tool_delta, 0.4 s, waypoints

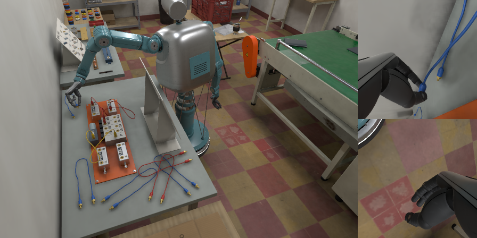R 408 1431 1772, 60 70 -39, -38 67 64, 25, tips 15 27 124, 21 67 125, 4 67 126. L -613 921 1148, 34 70 -62, 82 10 57, 3, tips 12 -33 124, 16 -57 125, 6 -45 64. Base. Camera 1795, 1 67 75, 100 -2 0

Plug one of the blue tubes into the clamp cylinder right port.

R500500500500500500501t500500500i500500500m500500499 L500500500500500500497t502493498i501506498m500500500
